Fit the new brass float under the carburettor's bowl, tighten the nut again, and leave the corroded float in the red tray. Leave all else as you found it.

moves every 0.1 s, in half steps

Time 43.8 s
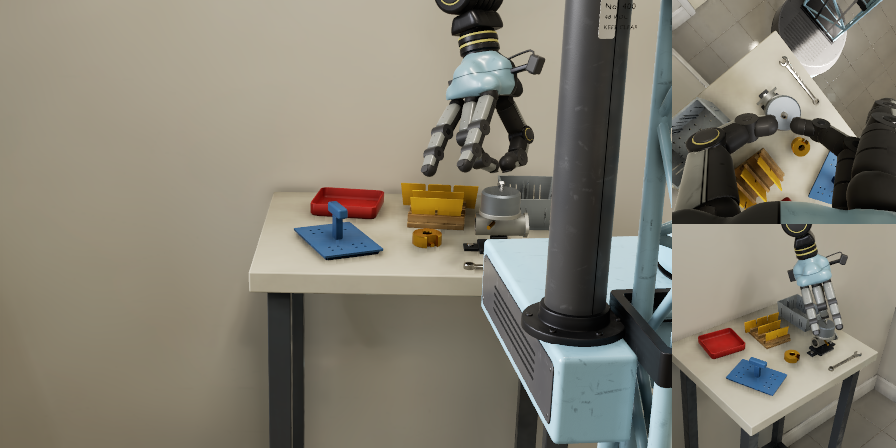C517 R562598651515590459425483436014t500480658i530618663m500518659r470624657e618477603

R502506507477546494500i500503497
R503504505480538497500i500503497
R503502503486528498500
R504502501492520498500i500505496
R500502500496510499500
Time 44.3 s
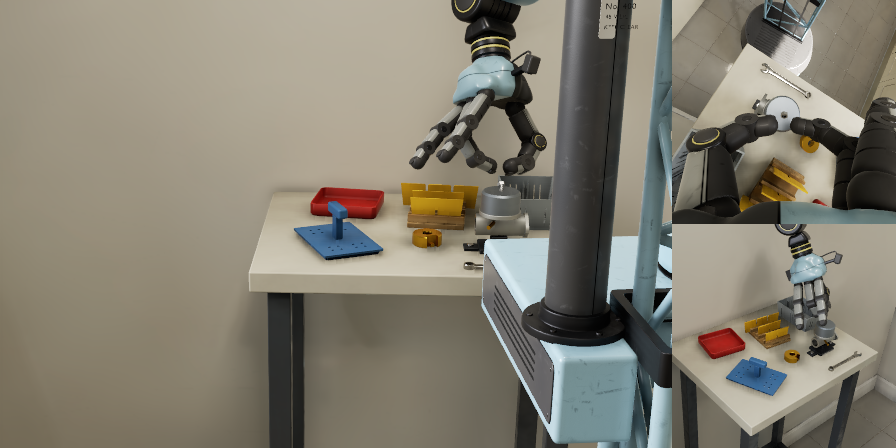C517 R563599651504583445410479462014t500480658i530617664m500518659r470624657e620485608

hold
R500500500i500505496
Ri500505496
hold
hold
R499504496
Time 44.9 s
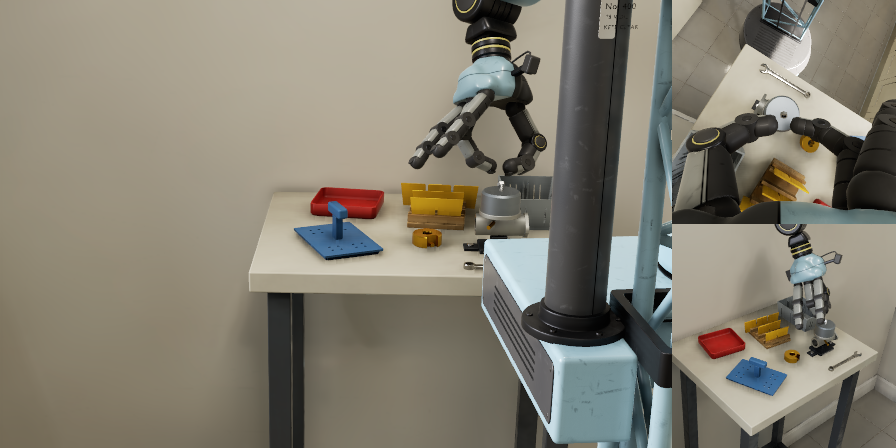C517 R562599651504583445410479462014t500480658i530623659m500518659r470624657e620485608

R498510491t500502499i500500499m500497499r500499502
R499514489t500501500i500502498m500499500r500501500
R500512492r500500501
R502510492t500502499i500502498m500497499r500497503
R502508494t500499500i500504497m500500501r500499500
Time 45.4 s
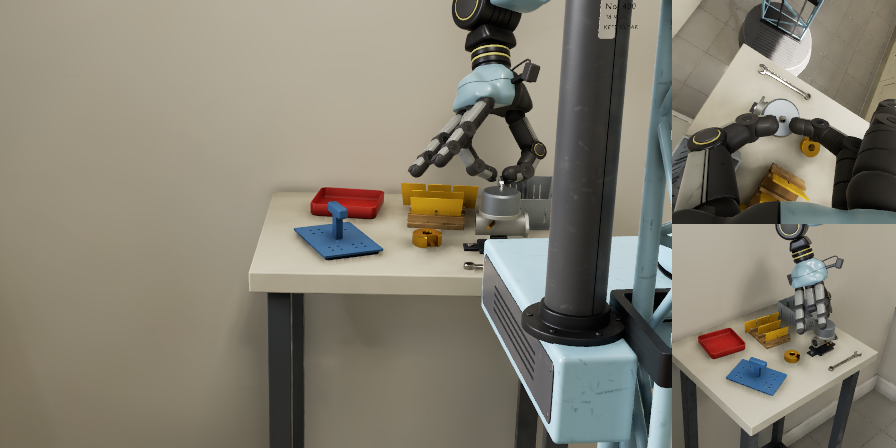C517 R562602649504583445410479462012t500481657i530621660m500516659r470624658e620485608

Rt500501499i500502498m500497499r500499501
Rt500500501i500504496m500501501r500502498
Rr500504496
Rr500503497
Rr500503497
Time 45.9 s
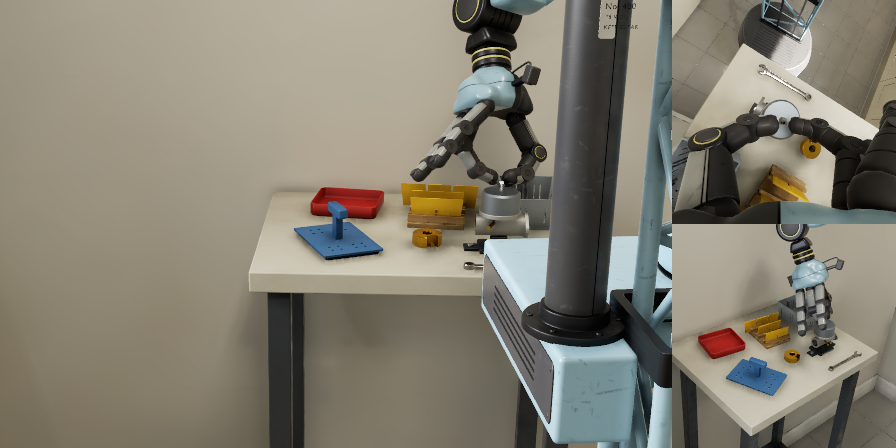C517 R562603649504583445410479462011t500482658i530625657m500516660r470622659e620485608

Rr500504496
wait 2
Rt500504500m500497500r500503497
Rt500505500m500495500
Rt500505500
Rt500504500m500495500r500503497
Rt500501500m500499500
Rt500500499i500499501m500497498r500503497
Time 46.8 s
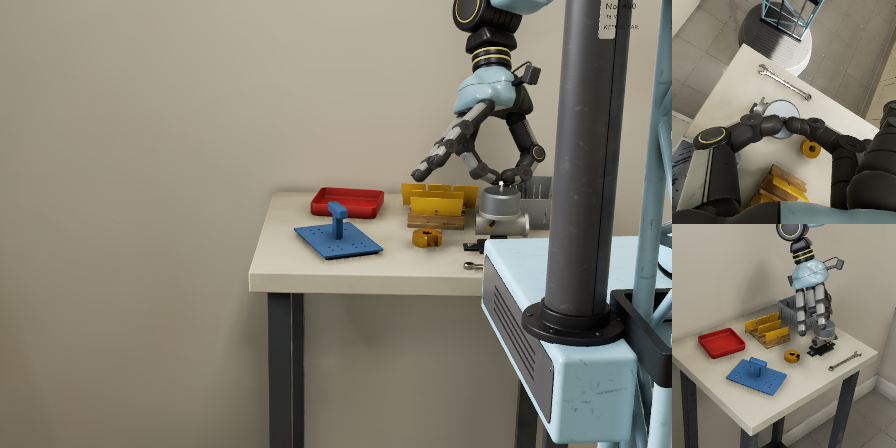C517 R562602649504583445410479462003t500486659i530625657m500512661r470621660e620485608

Rt500502497i500494505m500495496r500499500
Ri500493506r500495504
Rt500504498i500492506m500494498r500493505
R500496500i500492506m500495498r500494504
R499492502i500492506r500497502
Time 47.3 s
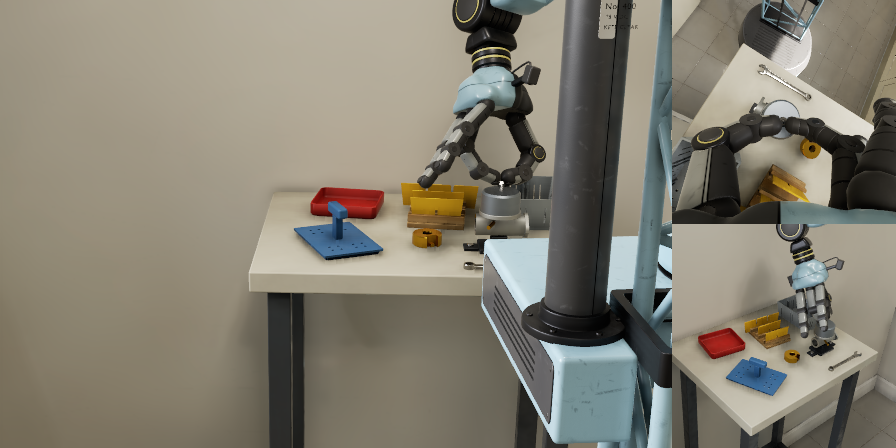C517 R562602649504583445410479462003t500485658i530616664m500511660r470609670e620485608

R498488506i500492505r500501500
R498488506i500492505r500502498
R500488506i500492505r500502499
R501490504i500492505r500498501
Ri500492505r500495503
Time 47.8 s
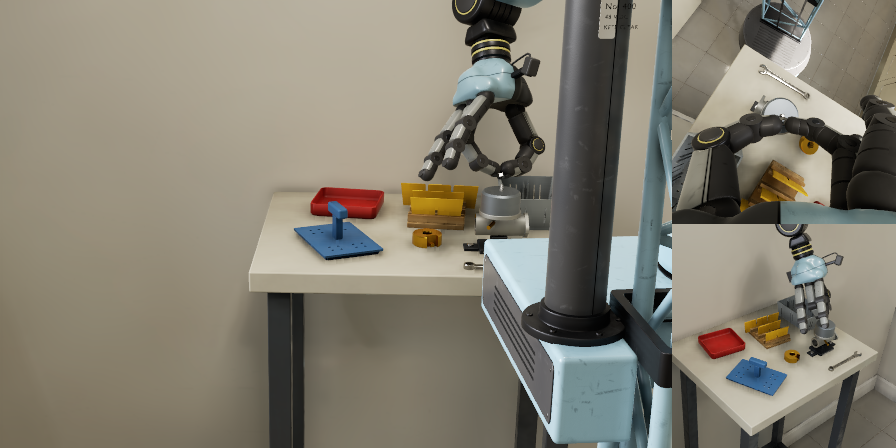C517 R562600650504583445410479462003t500485658i530604672m500511660r470608670e620484608

Ri500492504r500497502
R500498500r500497502
hold
Ri500498501r500499500
hold
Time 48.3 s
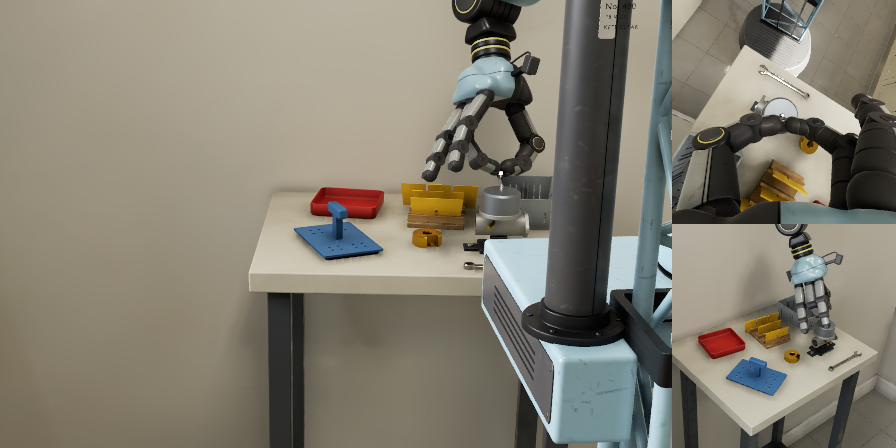C517 R562599650504583445410479462003t500485658i530596676m500511660r470603673e620484608

hold
R493486494504496501500i500499500r500497501
R481474485508488500500
R456484463520472503500r500495502
R434510447531456506500r500495502e471448461
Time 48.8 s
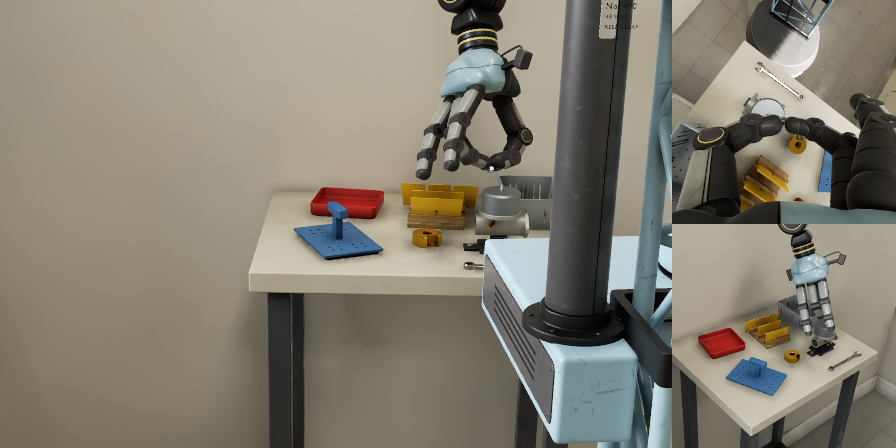C517 R556597646509588454417482448003t500485658i530594676m500511660r470598675e617479604

R426534438541444511500e472446457
R429550439543436518500
R442568447541432524500
R453580458538434529500
R471584471528446526500
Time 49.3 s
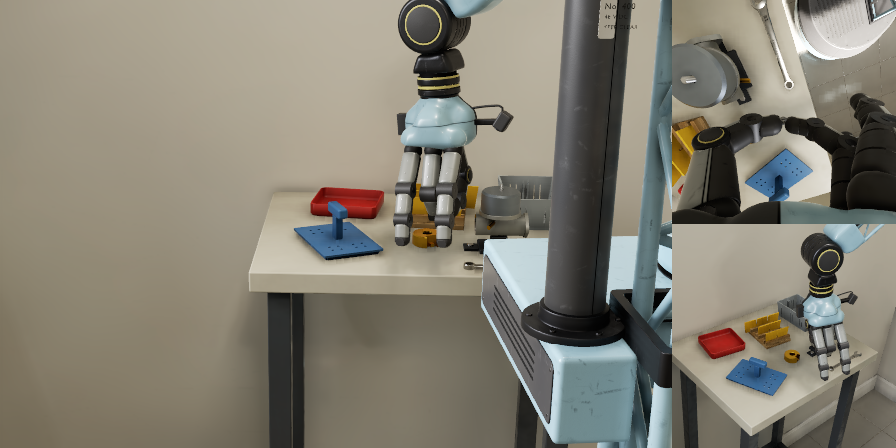C517 R541614633507600493461497408003t500485658i530594676m500511660r470596676e612469596

R486578484519460522500
R495562495509480513500
R501544498
R501528502501500502500
R502518501
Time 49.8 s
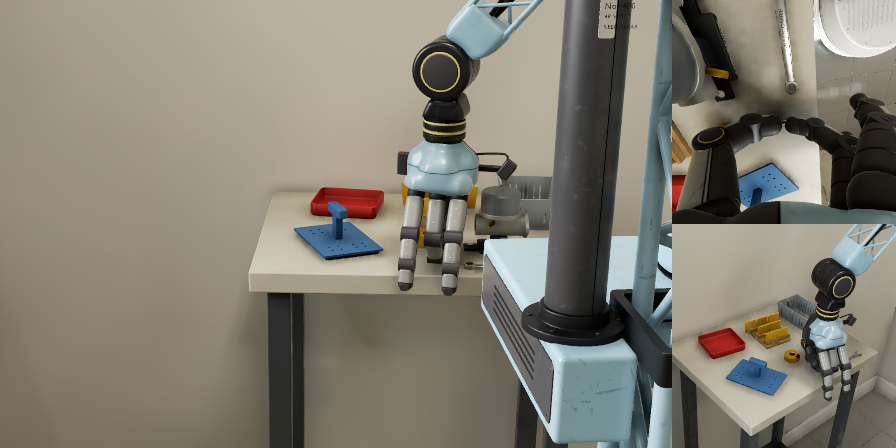C517 R539626632500600500474500404003t500485658i530594676m500511660r470596676e612472599

R502508501
hold
R500500500
hold
Rt500503498m500496498
Rt500501499m500499499
R500500500500498500500t500499500m500501500
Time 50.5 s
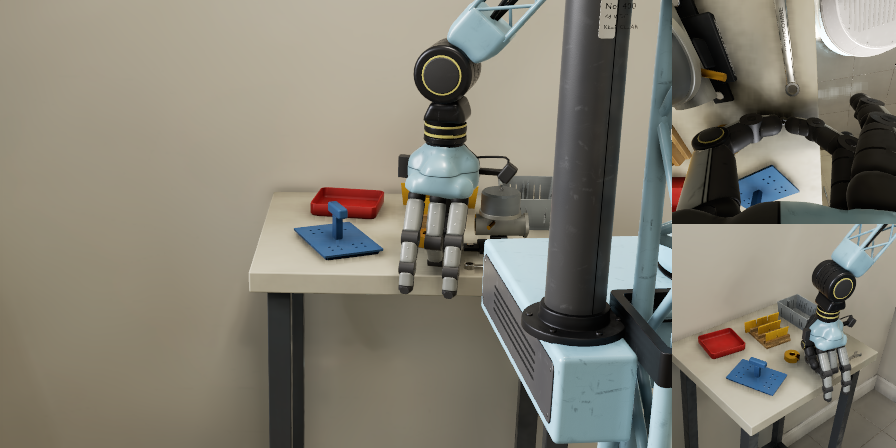C517 R540627632500600500473500404003t500485658i530594676m500511660r470596676e611473600

hold
R500496500500498500500t500498500m500501500
R500478500500500500500t500496500i500513494m500504500r500512494
R502456501500506500500t500493500i500517491m500507500r500517491
R509428505500520500500i500517490m500508500r500517490
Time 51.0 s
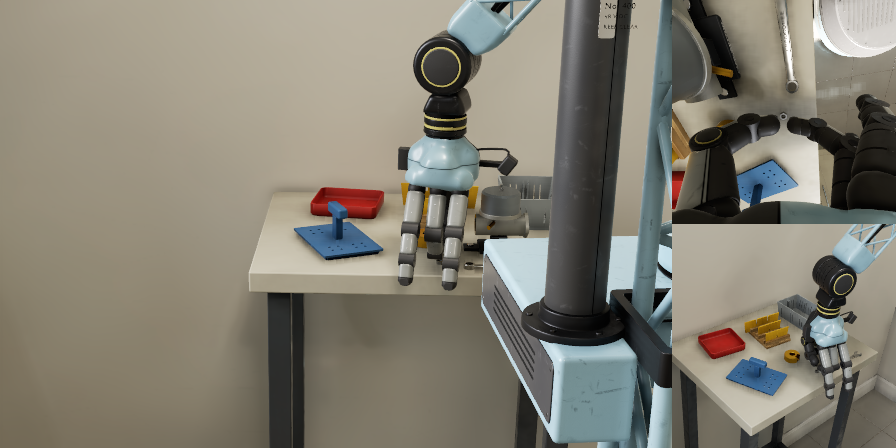C517 R540623632500600500473500404010t500482658i530605672m500515660r470605671e613470597

R519412513500534500500i500516489r500516489e525452445
R535408524500546500500i500514490r500513490e529452439
R551416535500554500500i500510492m500501500
R563428544498556499500t500499500r500504496
R570444548498554499500i500502498r500503497
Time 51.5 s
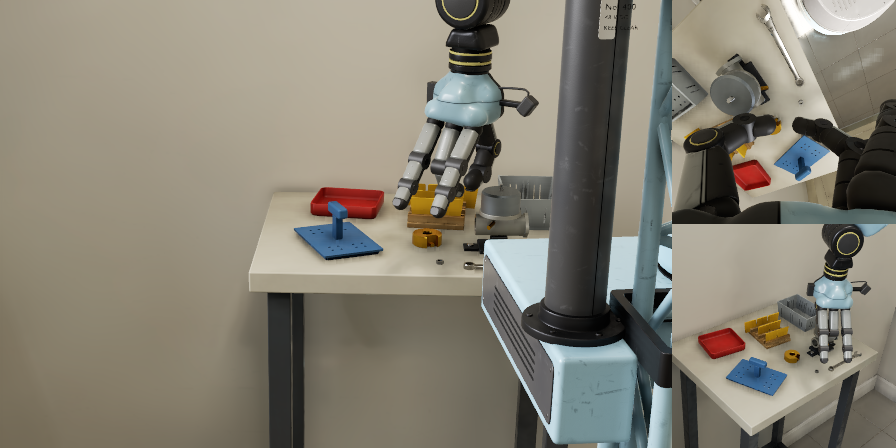C517 R550601639500600500437500422020t500478658i530623659m500521660r470622660e619458582

R568466548500544500500
R559484541500534500500i500501499r500505496
R542500528500522500500
R524512517500512500500r500503497
R509512506
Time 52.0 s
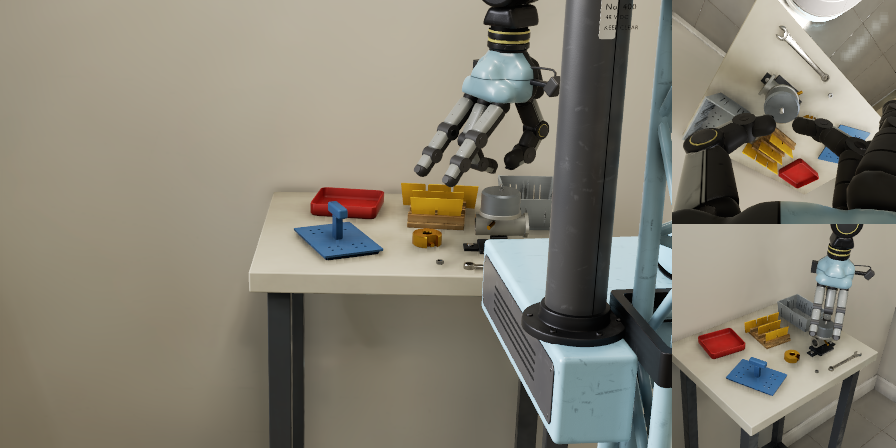C517 R563597648499600500418499443020t500478658i530624657m500521660r470625657e623457579

R501506502501502498500
hold
hold
hold
Rt500492508i500496504m500507506r500495504
Rt500473519i500485512m500529518r500484512
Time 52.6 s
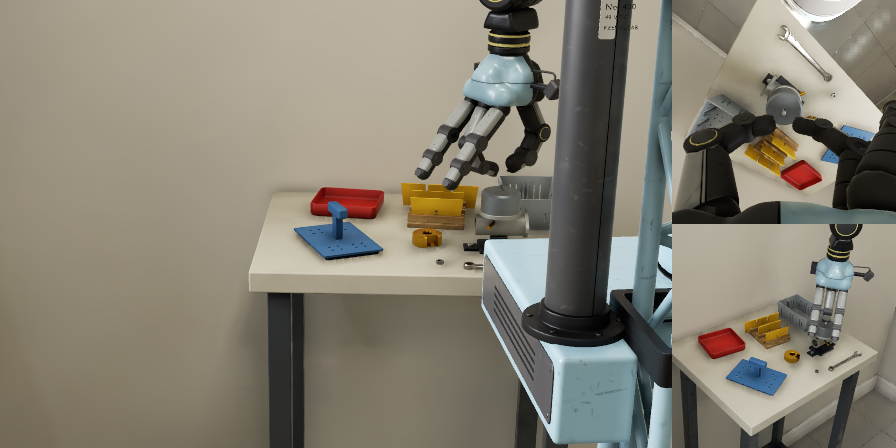C517 R563598648500600500418500443022t500476659i530624657m500522661r470624657e623457580

Rt500447520i500475517m500548519r500475517
Rt500444512i500476515m500555511r500474516
Rt500454501i500481510r500479511
Ri500488505
Rt500488497i500493503m500511498
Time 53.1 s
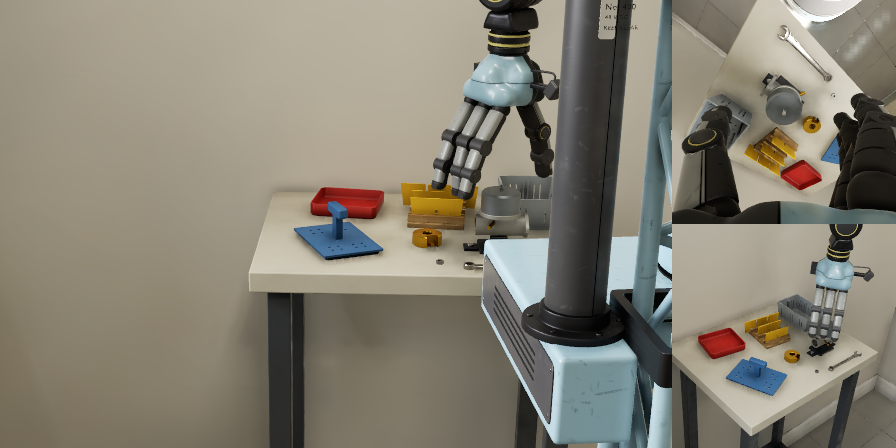C517 R563598648500600500418500443149t500412678i530594677m500583680r470592677e622457580

Rt500496498
Rt500500499i500497501m500501499r500498500
Rt500504499i500494500m500493499r500494500
R500502500t500507499i500491500m500490499r500492500
R500506500t500509500i500490500m500490500r500490500
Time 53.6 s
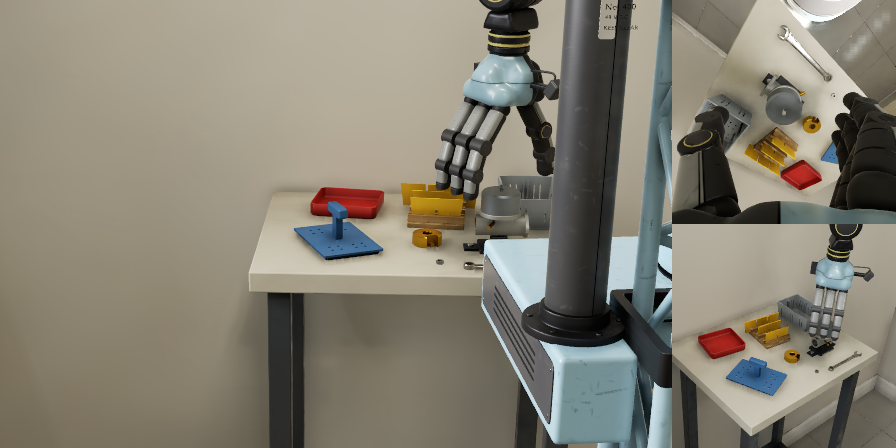C517 R563598648500600500418500443146t500413676i530585679m500582678r470585678e622457580

R500510500t500510500i500490500m500490500r500490500
R500512500t500509500i500490500m500490500r500490500
R501512498t500508500i500490500m500489500r500490500
R502514499t500507500i500490500m500489500r500489500
R502514501t500507500i500489500m500489500r500489500
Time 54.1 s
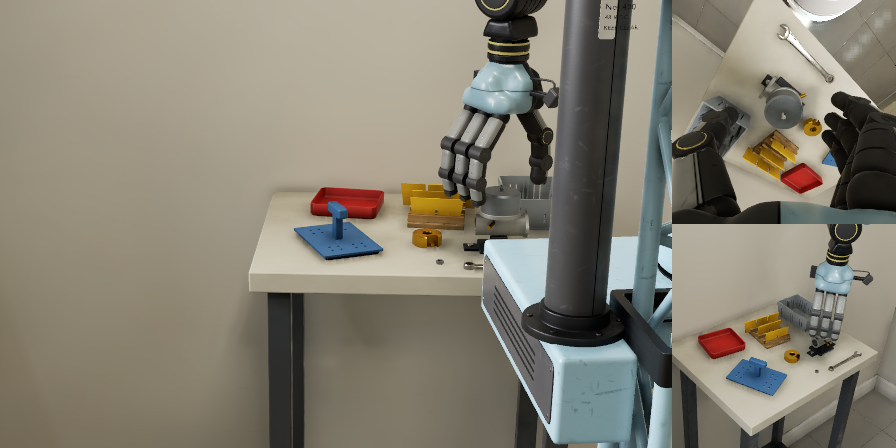C517 R563601648500600500418500443117t500425677i530569679m500566678r470568678e622458581

R500514500t500507500i500489500m500489500r500489500
R500514500t500508499i500489500m500489500r500489500
R501512498t500508499i500489500m500488500r500489500
R500510500t500509500i500489500m500495500r500488500
R500508500t500510500i500496500m500495500r500495500
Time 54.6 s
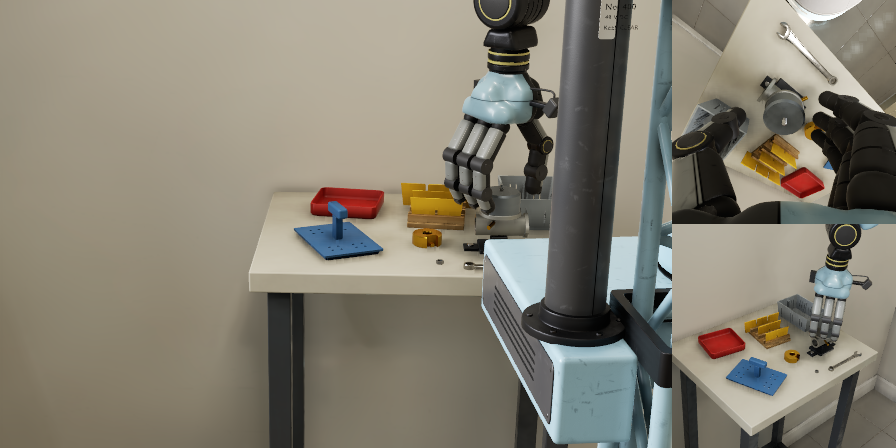C517 R563605648500600500418500443091t500436676i530552678m500550678r470552678e622460583

Rt500511500i500496500m500496500r500495500
R502502499t500511500i500496500
Rt500498500i500499500m500499500r500499500
Rt500501500i500496500m500497500r500497500
Rt500501500i500499500m500499500r500499500
R500500500t500504500
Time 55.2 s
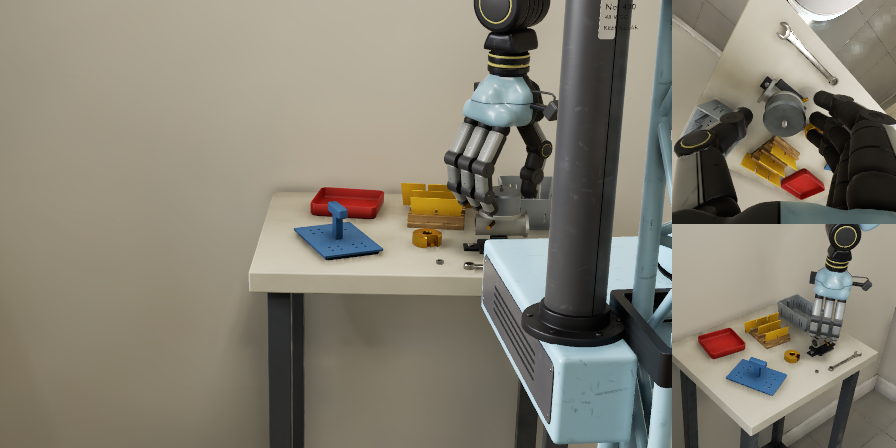C517 R563605648500600500418500443078t500445676i530547679m500546678r470546678e622460584

Rt500507500i500497500m500497500r500497500
Rt500509500i500493500m500494500r500494500
Rt500511500i500490500m500491500r500490500
Rt500512500i500489500m500489500r500489500
Rt500512500i500488500m500488500r500488500
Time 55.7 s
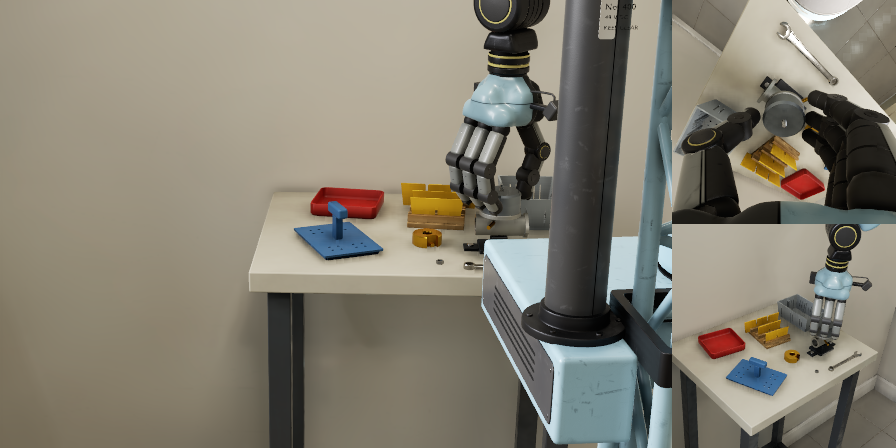C517 R563605648500600500418500443058t500457676i530538679m500538678r470538678e622460584

Rt500512500i500488500m500499500r500488500
Rt500500499i500488499m500501499r500488499
Ri500488500r500488500
Ri500489500r500493500
Rt500508499i500500499m500498500r500501500
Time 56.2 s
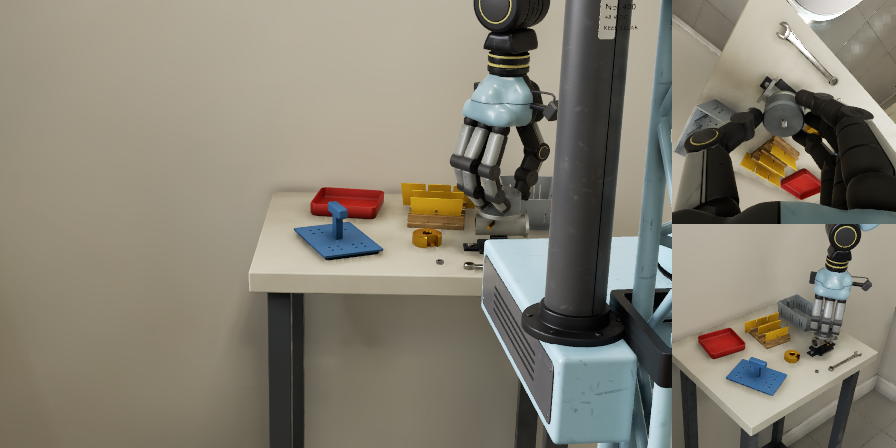C517 R563605648500600500418500443057t500458676i530522679m500539678r470523679e622460584

Rt500514498i500501499m500496500r500501499
Rt500518496i500500498m500494499r500498498
R500494500t500515497i500496498r500495498
R498480499i500494498m500491498r500494498
R498460499
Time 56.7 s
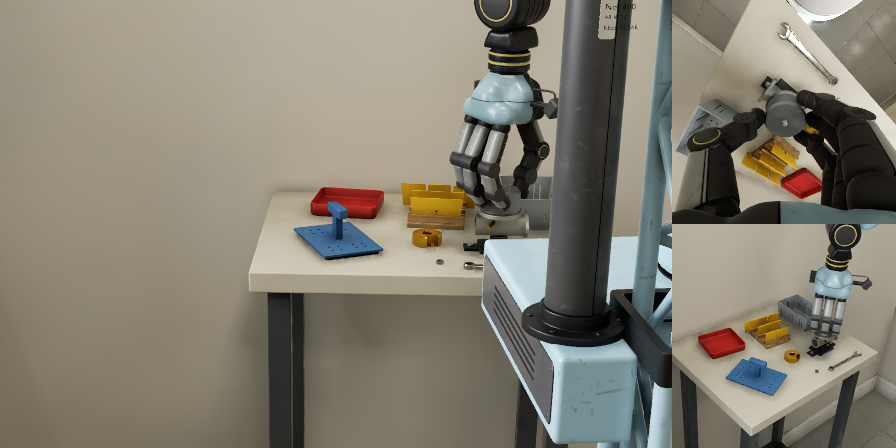C517 R563604648500600500418500443053t500463676i530524678m500539678r470526678e622459583

R498440499
R487438494
R461450485
R432472475e474492495
R411498468
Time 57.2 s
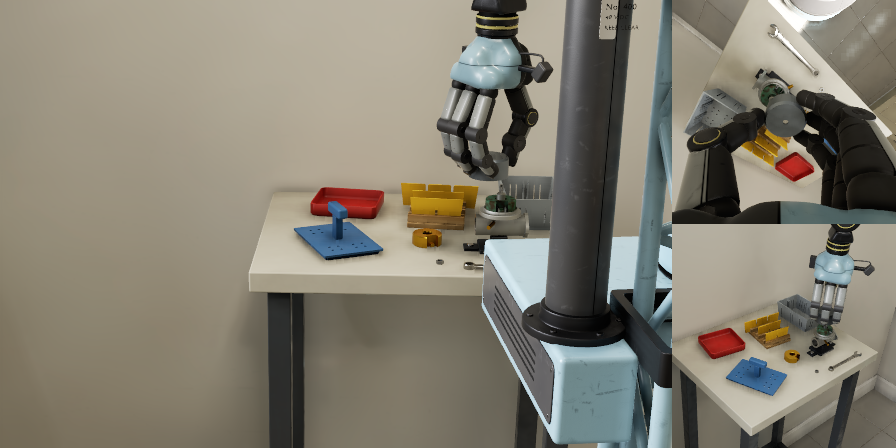C517 R556591645500600500418500443053t500463676i530524678m500539678r470525678e619454576

R402522463
R402538463
R406550464
R416562467
R429574472
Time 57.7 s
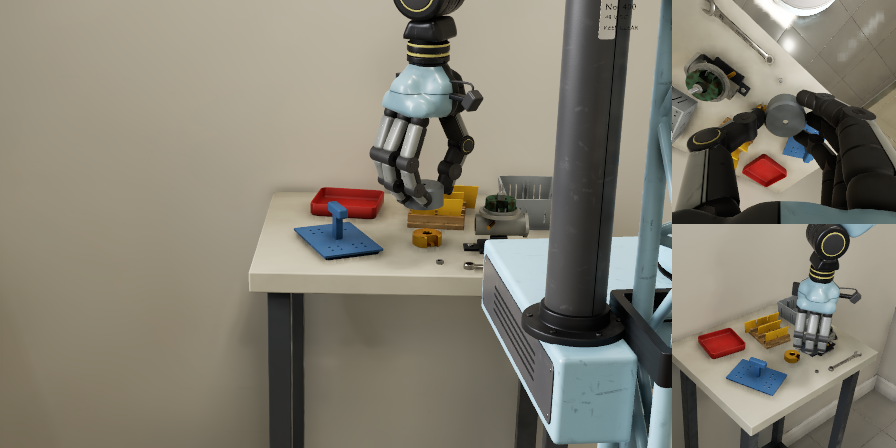C517 R531602636501600500418501443053t500463676i530524678m500539678r470525678e604459585

R447580481
R466574487
R483562493
R493544496
R500528500
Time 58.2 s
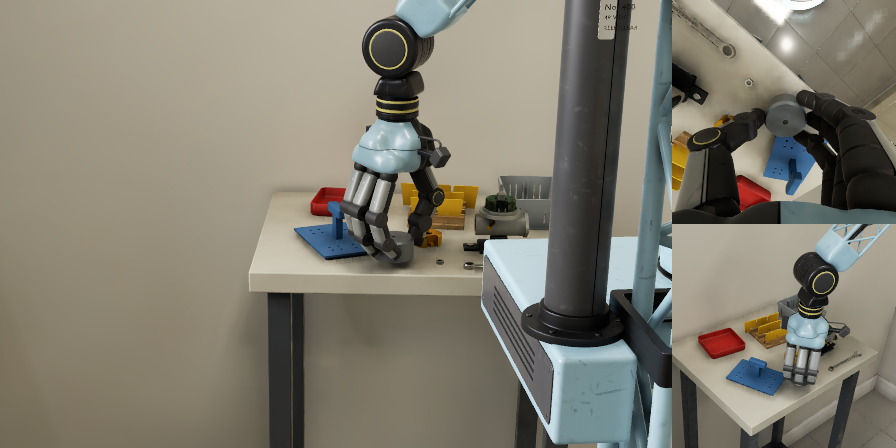C517 R523619633501600500418501443053t500463676i530524678m500539678r470525678e594468595

R501514498
R502506501
hold
R500502500
hold
Rt500507499i500497499m500495499r500497499
R502502501500498500500t500501500i500499500m500499500r500499500
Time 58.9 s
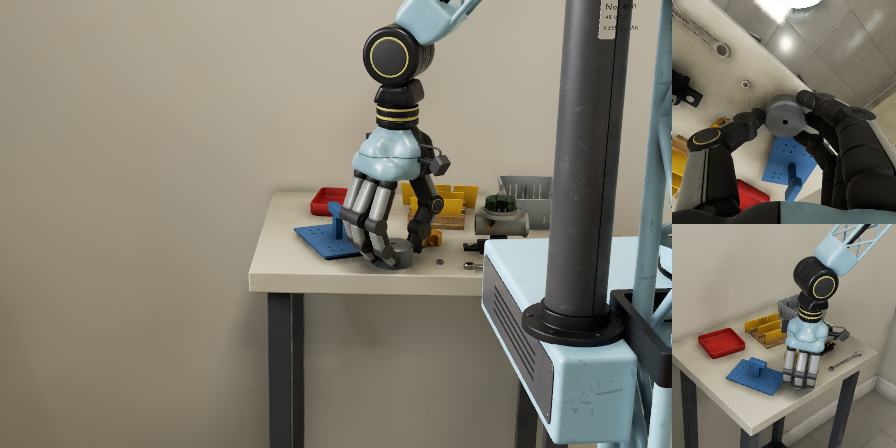C517 R523621633500600500418500443053t500463676i530524678m500539678r470525678e594468596

Rt500499500i500501500m500501500r500501500
R502502501500498500500i500501500
Rt500499500i500502500m500501500r500501500
R500500500500500500500m500501500r500502500
R501490498t500496500i500505500m500505500r500505500
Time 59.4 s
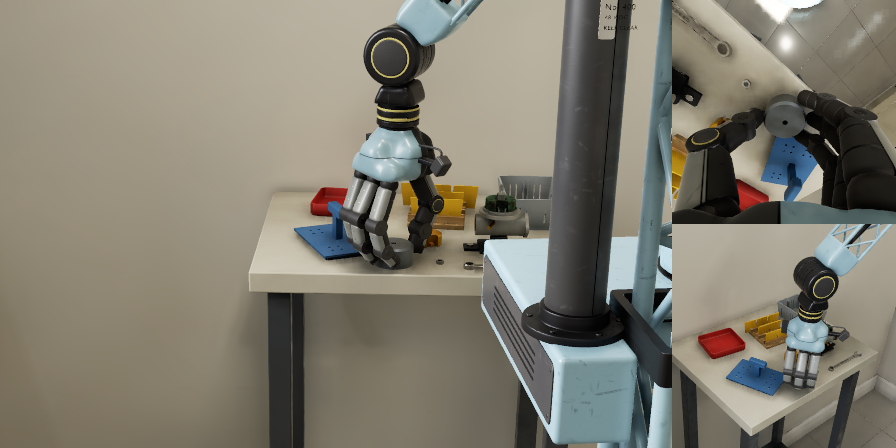C517 R523621633500600500418500442057t500460676i530526678m500541678r470527678e594469596

R501470498500502500500t500492500i500512500m500508500r500513500
R506446502500512500500t500491500i500516500m500508500r500516500
R517424507500530500500t500495500i500513500m500505500r500512500
R538416514499550502500t500499500m500501500e533452447
R560424523499566502500t500501500m500499500
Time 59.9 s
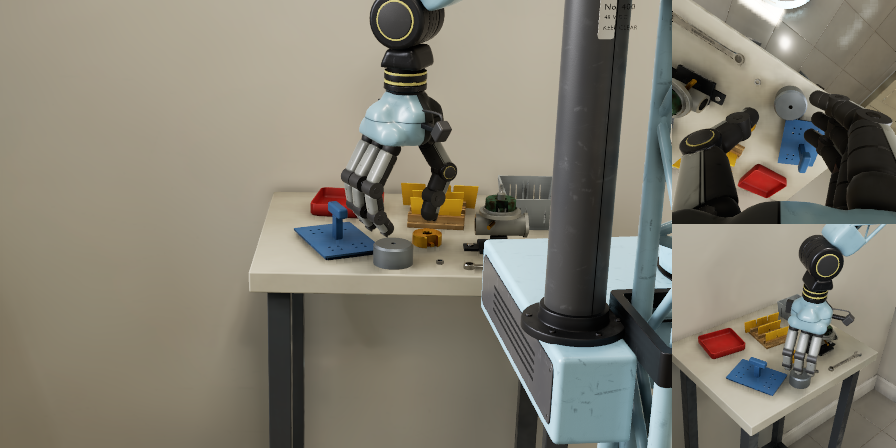C517 R526607634499600501408500460073t500453676i530542678m500549678r470543678e599460587

R581440530498578501500m500498500
R588456534498584501500m500497500
R593470538499586502500m500497500
R597482539499584502500m500497500
R594496536499576502500m500497500
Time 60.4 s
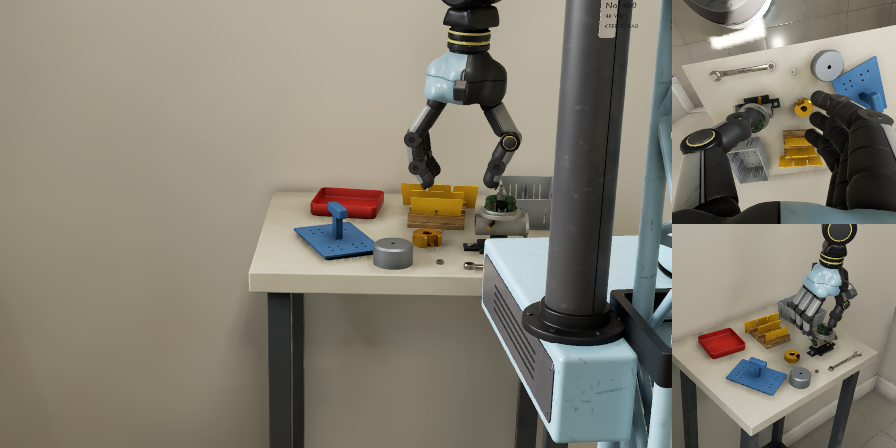C517 R549596643498600501405498532069t500454676i530543678m500546678r470543678e605451574

R582514533500562500500
R562532525500544500500
R532544513500524500500
R512544503501510498500
R500534500
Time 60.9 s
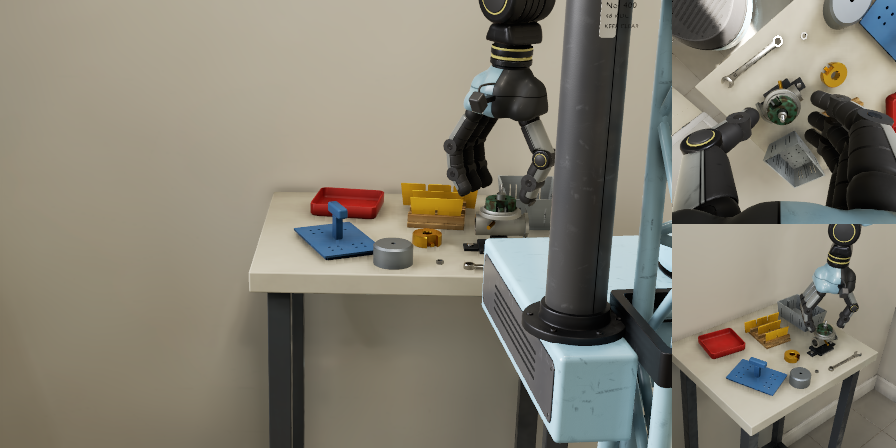C517 R563604648497600501423497564067t500454676i530543678m500544678r470543678e607453577

R498520499
hold
hold
hold
R500500500
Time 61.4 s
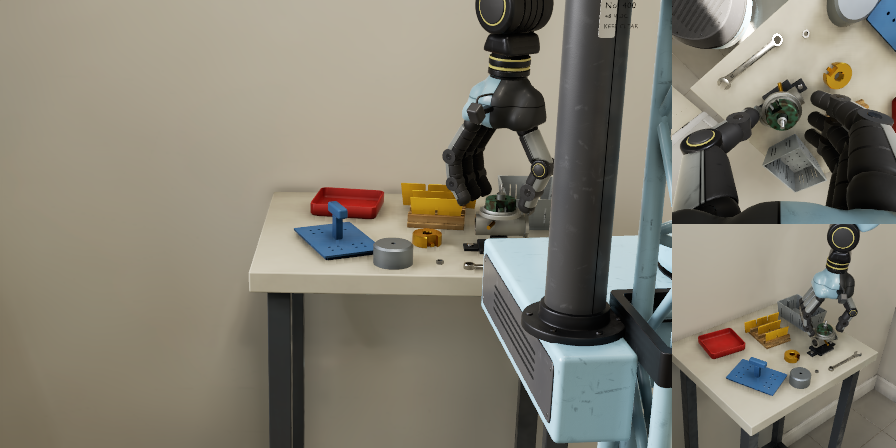C517 R562606648498600502423498563067t500454676i530543678m500544678r470543678e606454579

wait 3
Rt500503500i500497500m500497500r500497500
Rt500505500i500495500m500495500r500495500
Rt500505500i500495500r500495500
Rt500505500i500495500m500495500r500495500
Rt500506500i500495500m500495500r500495500
Rt500506500i500495500m500495500r500495500
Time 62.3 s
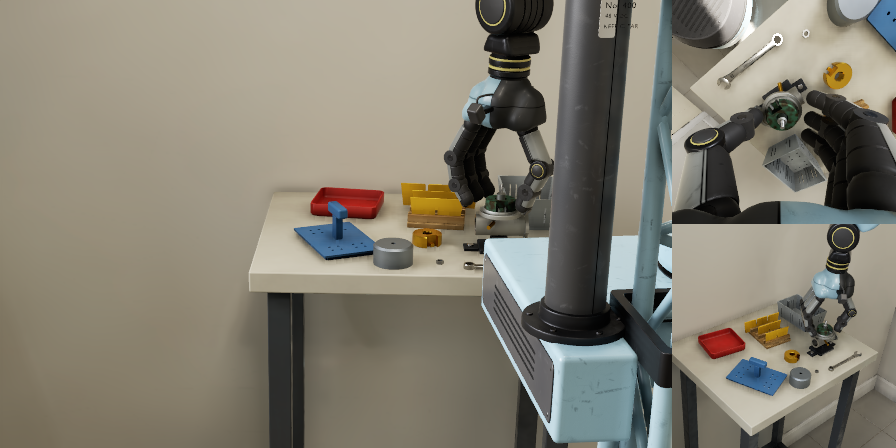C517 R562606648498600502423498563055t500459676i530537678m500538678r470537678e606454579

Rt500506500i500495500m500495500r500495500
Rt500506500i500495500m500495500r500495500
Rt500506500i500495500m500495500r500495500
Rt500501499i500495500m500495500r500495500
Ri500495500m500495500r500495500
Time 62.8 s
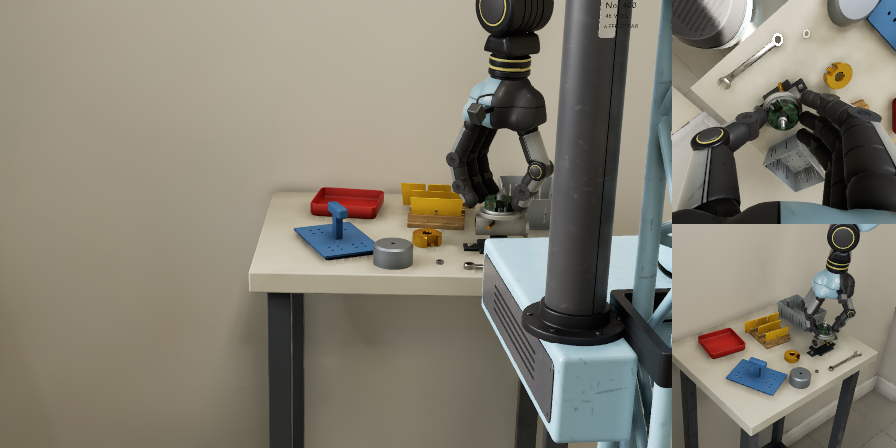C517 R563606648498600502423498563042t500466676i530529678m500531678r470530678e606454579

Ri500495500m500501500r500495500
Rt500501500i500495500m500501500r500495500
Rt500501500i500495500r500495500
Rt500500501i500495500r500495500
Rt500500499i500495500r500495500
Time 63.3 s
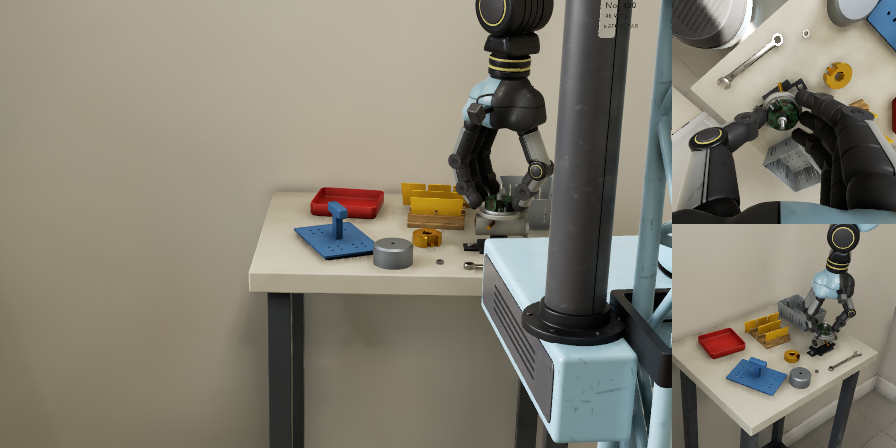C517 R562606648498600502423498563043t500464676i530522678m500531678r470522678e606454579

Rt500500499i500495500r500495500
Ri500495500r500495500
Ri500495500r500495500
Rt500499501i500495500r500495500
Ri500495500r500495500
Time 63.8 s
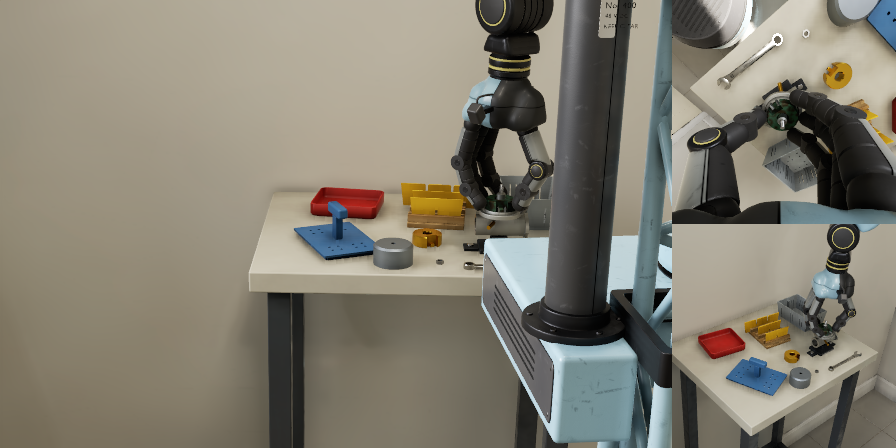C517 R562606648498600502423498563044t500464675i530515678m500531678r470515678e606454579

Ri500495500r500495500
Ri500495500r500495500
Ri500495500r500494500
Rt500504499i500499499m500498499r500499499
Rt500507498i500498498m500496499r500498498
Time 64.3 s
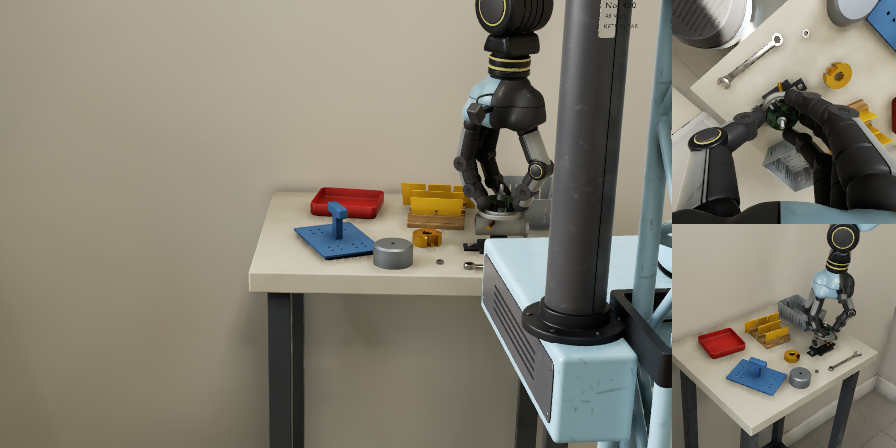C517 R562606649498600502423498563044t500463676i530509678m500531678r470509679e606454579

Rt500508498m500496499
hold
R500494500i500499500m500496500
R500480500
R500462500r500498500
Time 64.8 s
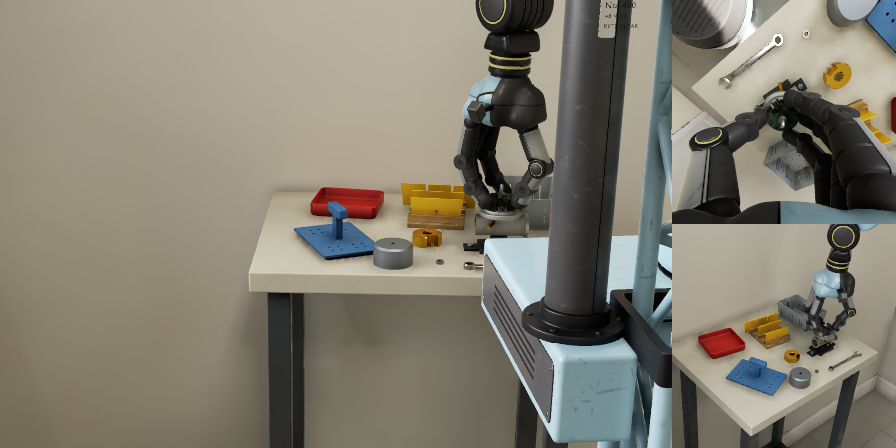C517 R563605648498600502423498563041t500466675i530508677m500530678r470509677e606453578

R500446500m500495499
R492440508500498500500
R475444522500494500500t500506499
R454458539500490500500i500499500r500497499
R435476557500486500500i500498500m500494499e488528542
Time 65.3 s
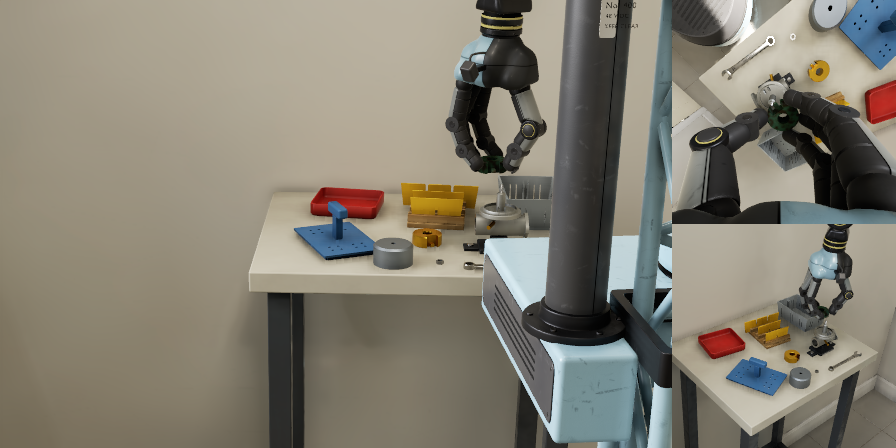C517 R558591653498600502420497560040t500467675i530508677m500530678r470509678e605450573

R424490566500484500500t500507498m500494498
R421500570500482500500i500498499m500493498
R419506569500480500500r500497499
R419512569500478500500t500507499
R421518570502478501500
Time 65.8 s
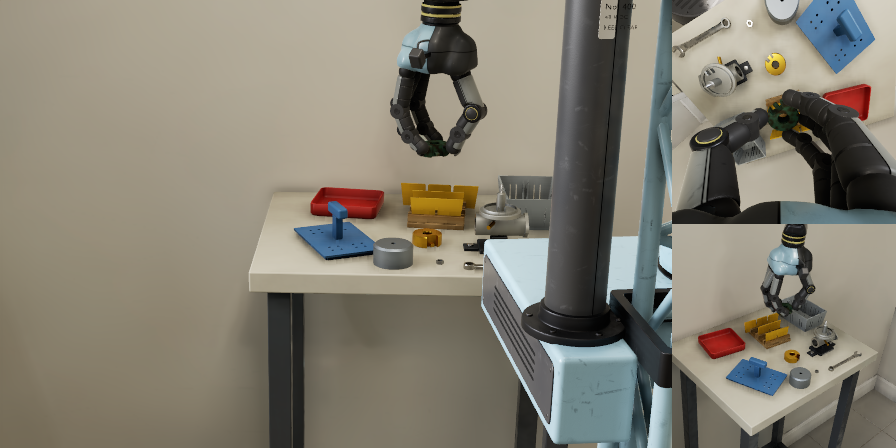C517 R537591670498600501411498546040t500467675i530506677m500530678r470509678e598463590

R421520568501478502500
R423526568501478502500
R425534569502478501500
R426542565502478501500
R430548560502480501500
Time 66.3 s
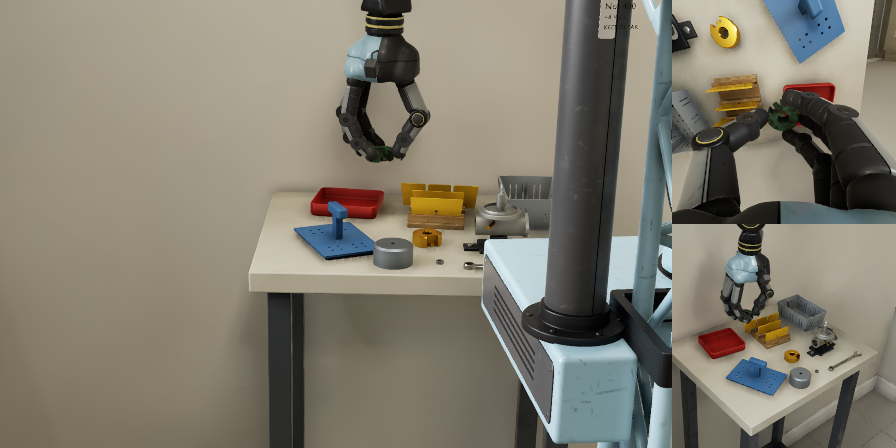C517 R517599688498600500404498527040t500467676i530506677m500530678r470509678e587482607

R440556552502484501500
R457560538502488501500
R473554524504490501500
R489540511
R496526505502496501500i500500501
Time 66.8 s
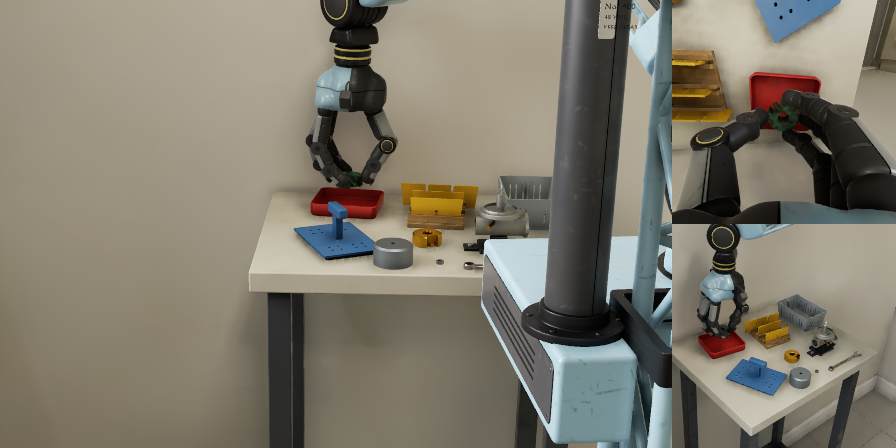C517 R507612697498600500401498517040t500467676i530506677m500530678r470509678e578498616

hold
hold
hold
hold
hold
R499510498500504500500
